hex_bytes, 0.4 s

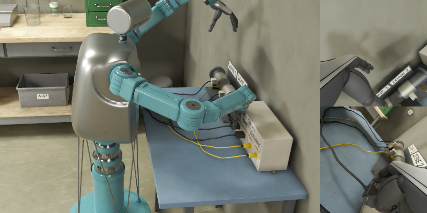R 349 895 1540, 10 99 2, -14 -1 99, 29, tips 16 25 124, 20 69 126, 2 69 126. L 306 540 1814, 0 100 0, -99 0 -12, 96, tips 15 12 123, 21 -106 124, 4 -106 125. Base. Camera 953, 1 47 88, 100 -3 0

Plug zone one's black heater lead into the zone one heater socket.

7F9800801800800800A587C75F98DF7FD98788F7EC8D88488008008008008008000008008008008008008008008008007FC801800
